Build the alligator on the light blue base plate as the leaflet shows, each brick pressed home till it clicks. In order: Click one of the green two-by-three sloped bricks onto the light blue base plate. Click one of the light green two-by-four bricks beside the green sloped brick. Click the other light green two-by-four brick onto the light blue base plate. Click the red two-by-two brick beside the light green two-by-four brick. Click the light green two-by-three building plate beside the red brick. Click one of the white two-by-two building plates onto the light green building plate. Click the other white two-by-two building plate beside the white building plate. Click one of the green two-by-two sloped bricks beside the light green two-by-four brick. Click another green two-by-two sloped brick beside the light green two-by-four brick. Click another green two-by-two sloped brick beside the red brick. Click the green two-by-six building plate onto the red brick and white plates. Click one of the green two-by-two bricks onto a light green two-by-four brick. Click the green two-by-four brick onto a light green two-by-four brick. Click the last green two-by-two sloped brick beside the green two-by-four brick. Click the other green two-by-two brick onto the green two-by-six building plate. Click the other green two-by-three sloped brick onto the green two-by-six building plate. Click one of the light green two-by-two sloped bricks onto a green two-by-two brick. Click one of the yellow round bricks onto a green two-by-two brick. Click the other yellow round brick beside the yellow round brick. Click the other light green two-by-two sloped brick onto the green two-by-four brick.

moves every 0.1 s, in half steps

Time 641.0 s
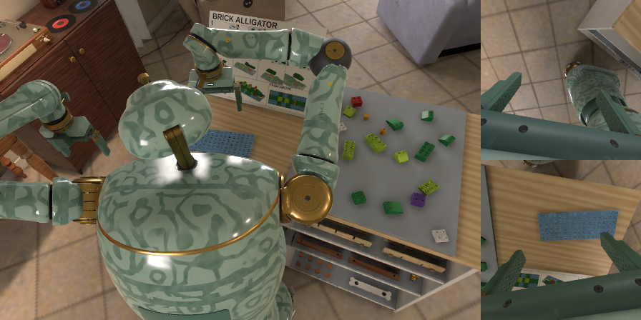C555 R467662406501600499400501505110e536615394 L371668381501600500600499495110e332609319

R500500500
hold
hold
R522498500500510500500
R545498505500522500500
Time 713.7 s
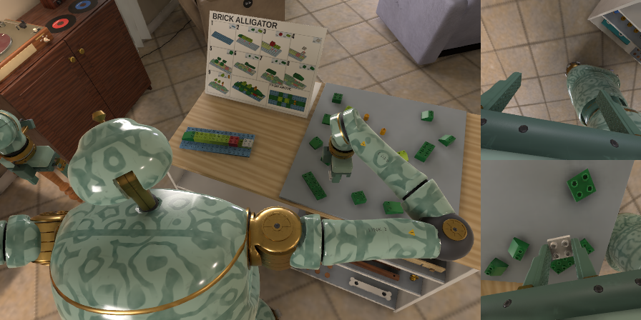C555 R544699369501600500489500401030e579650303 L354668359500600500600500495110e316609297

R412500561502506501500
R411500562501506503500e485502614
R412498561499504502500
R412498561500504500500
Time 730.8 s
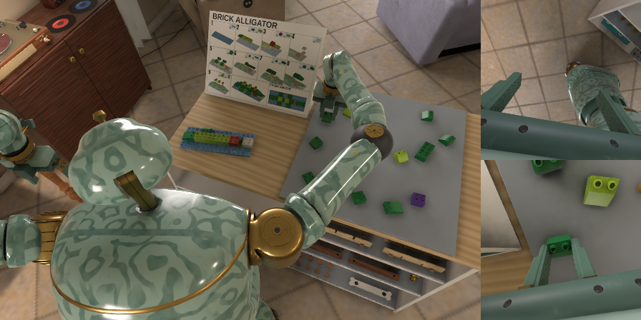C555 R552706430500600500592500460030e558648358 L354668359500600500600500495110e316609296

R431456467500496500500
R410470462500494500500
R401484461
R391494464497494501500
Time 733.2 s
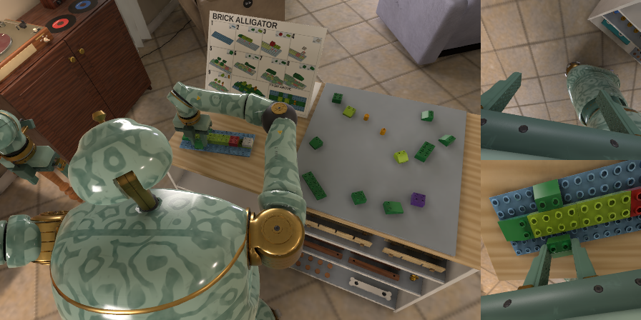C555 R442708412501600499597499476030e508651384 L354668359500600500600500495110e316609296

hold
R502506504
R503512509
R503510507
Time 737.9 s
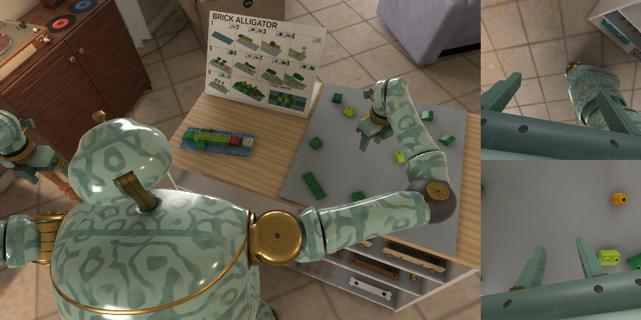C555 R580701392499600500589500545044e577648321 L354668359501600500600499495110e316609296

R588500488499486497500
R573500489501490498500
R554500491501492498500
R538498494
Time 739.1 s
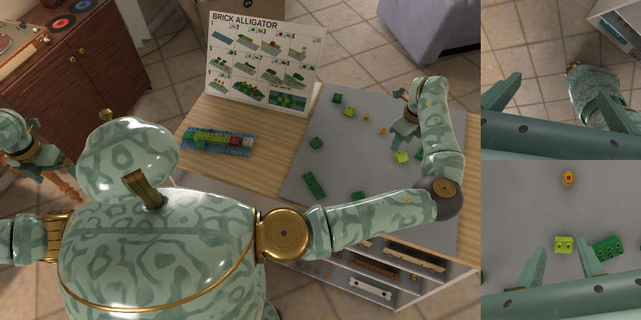C555 R602701392500600500585500552044e581648322 L360668360501600500600499495110e320609297

B515455499
B517449499
B517446499
B517447500
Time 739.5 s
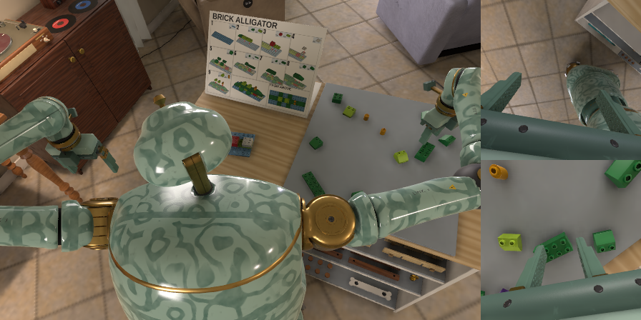C555 R625701397500600500585500552044e603648327 L383668367500600500600500495110e342609304

B516453500
B513461499
B508474499
B504487500
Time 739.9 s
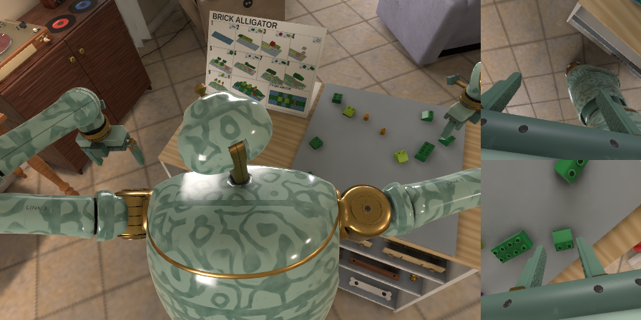C555 R641702401500600500585500552044e620648332 L398668371500600500600500495110e359609308

hold
hold
hold
hold
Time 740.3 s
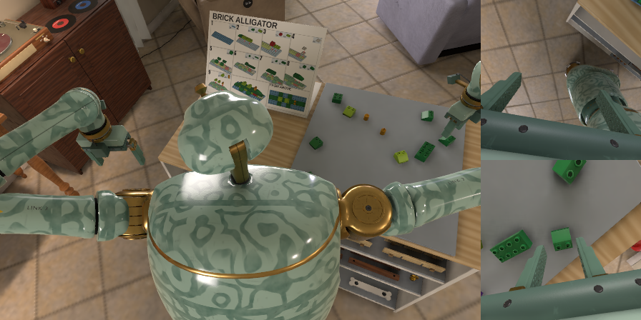C555 R641701401500600500585500552044e621648332 L398668371500600500600500495110e359609309

R502520497
R503538495500498500500
R503538495
R502524497
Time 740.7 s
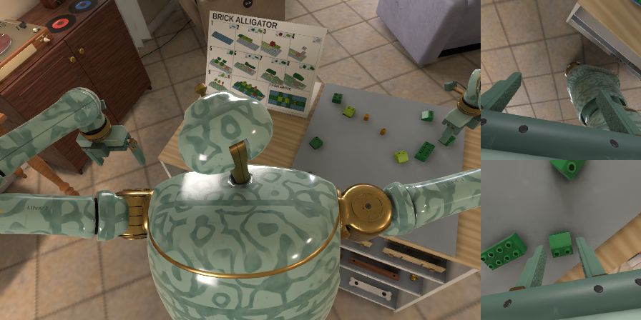C555 R641708401500600500585500553044e621650332 L398668371500600500600500495110e359609309

R501516498
R500514500
R500508500
hold
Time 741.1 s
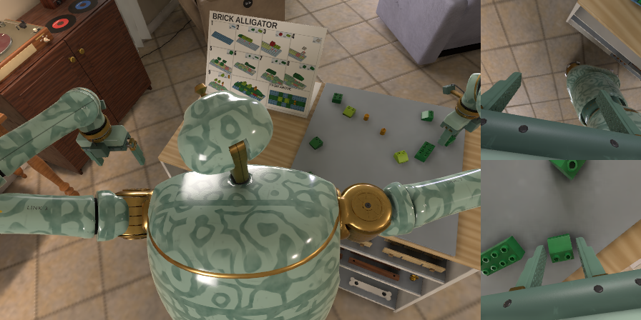C555 R641711401500600500585500553044e621650332 L398668371500600500600500495110e359609309

hold
R498500499500500500460
R498500499500500500460
R501498498500500500469
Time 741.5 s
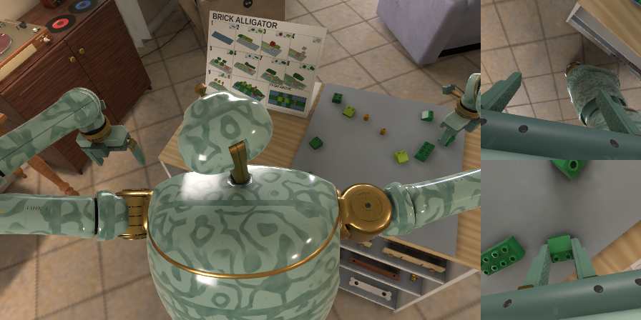C555 R641711401500600500585500553030e621650332 L398668371500600500600500495110e359609309

R501498498
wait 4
R500500500
hold
R500498500
hold
hold
R497478501
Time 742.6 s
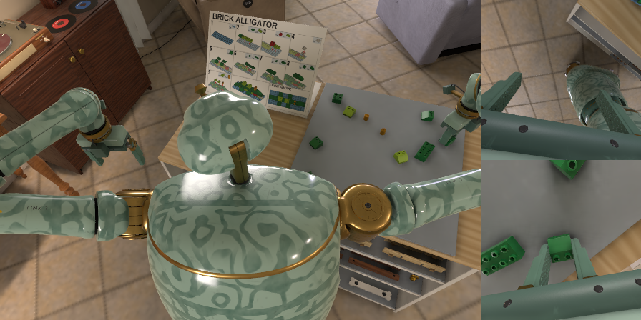C555 R641710401500600500585500553030e621650332 L398668371500600500600500495110e359609309

R490456500500502500500
R461448504500506500500
R431454508500510500500
R409470513500512500500
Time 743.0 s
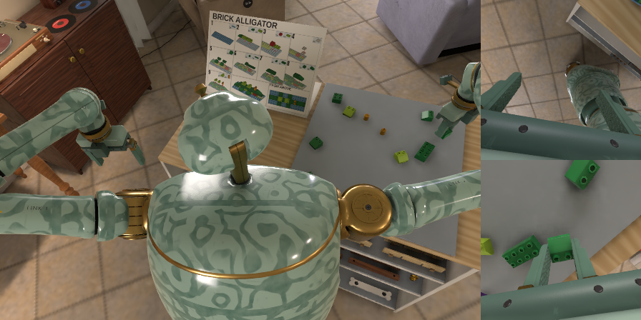C555 R633701402501600500587499549030e621649331 L398668371500600500600500495110e359609309

R397484516499514502500
R392494516499514502500
R390498514499514502500
R390500514499514502500
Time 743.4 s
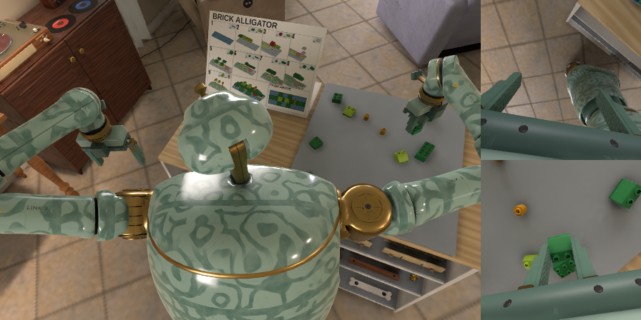C555 R610699405501600500592499540030e621648334 L398668371500600500600500495110e359609309

R389500516501514503500e489488541
R389500516501512503500
R389498516502512501500
R389500516500514500500
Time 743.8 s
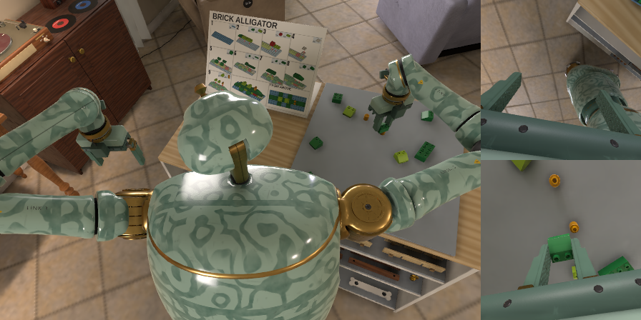C555 R587699409501600500595499530030e618646344 L398668371500600500600500495110e359609309

R389500516499514502500
R389500516501514503500
R392500516501514503500
R390500514499512502500
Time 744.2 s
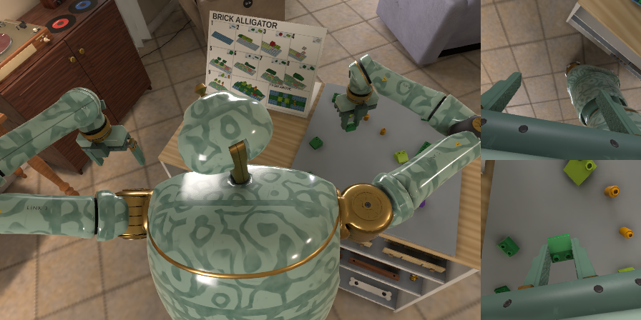C555 R563699413501600500598500520030e610646359 L398668371500600500600500495110e359609309

R390500514500512500500
R393500514502514501500
R392498516501514503500
R394498517501512503500
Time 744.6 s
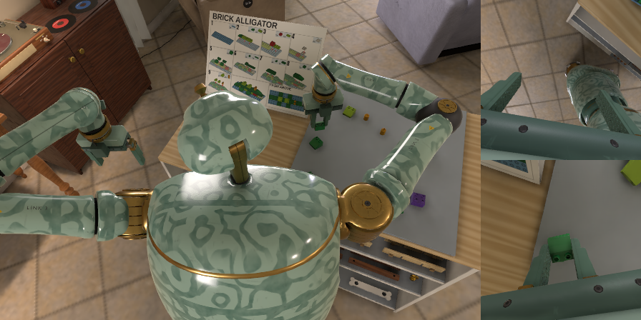C555 R540699416501600499600499510030e597647374 L398668371500600500600500495110e359609309

R392500516502512501500
R392500516500514500500
R392498516500514500500
R392498516502512501500
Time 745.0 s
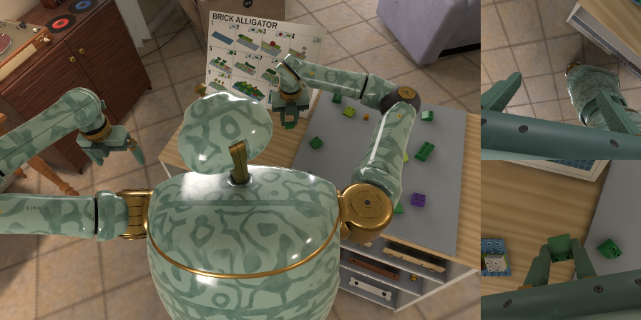C555 R516699420501600499600499500030e579647387 L398668371500600500600500495110e359609309

R393498514501512503500
R392498516501514503500
R394500517502514501500
R394500517502514501500
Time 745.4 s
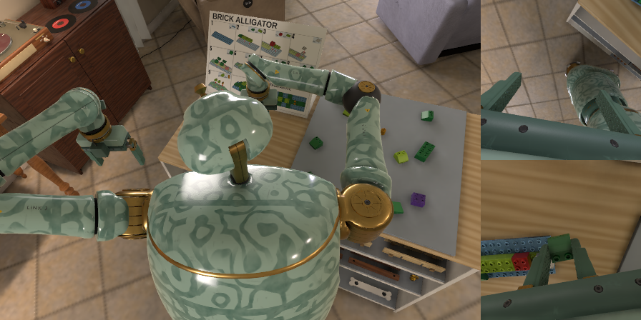C555 R492699424501600499599499489030e558648394 L398668371500600500600500495110e359609309

R394500517502514501500
R399504516502512501500
R406512513502510501500
R424522511502510501500
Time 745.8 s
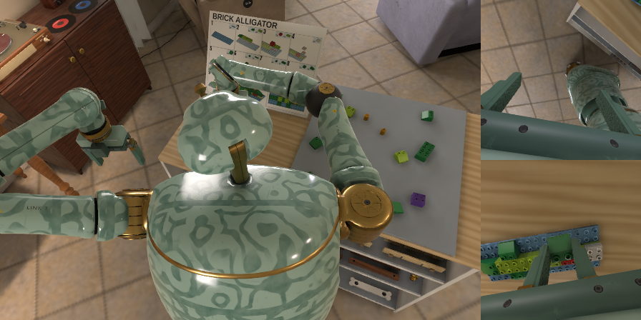C555 R470700427500600499598499480030e534648395 L398668371500600500600500495110e359609309

R446528511502508501500
R471532507
R491530503
R502516504
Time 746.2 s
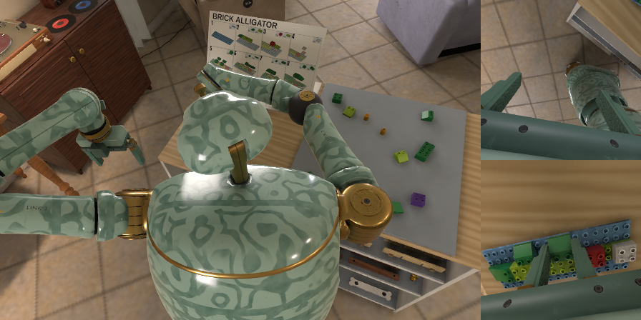C555 R462707428500600499597500477030e525652393 L398668371500600500600500495110e359609309

hold
R503500499
hold
R501500498
R497508491
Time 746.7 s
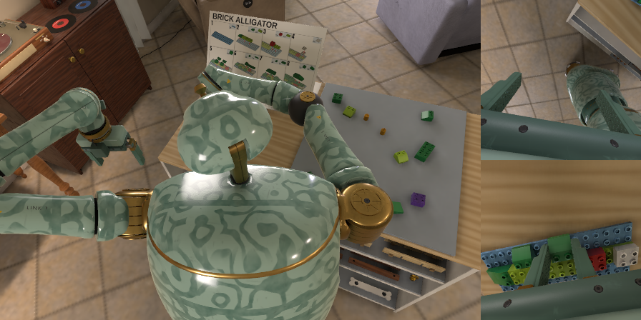C555 R463708428500600499597500477030e526653393 L398668371501600500600499495110e359609309

R495514482
R497512486
R500508493
R499504497
